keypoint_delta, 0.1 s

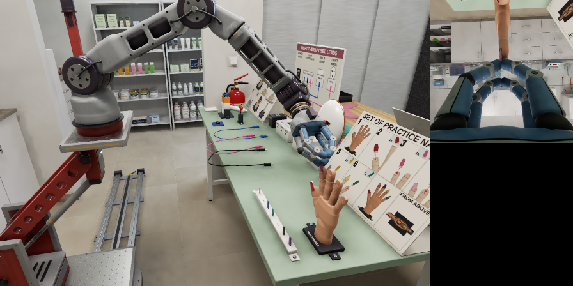R 277 334 651, 16 50 -85, 98 -1 18, 0, tips 18 -6 146, 18 6 146, -18 4 145, -18 -4 145. Base. Camera 577, -1 40 92, 100 3 0

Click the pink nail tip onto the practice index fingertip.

R500509497500500500500500500t500530479i499455462m500459465r500541465 B500500500
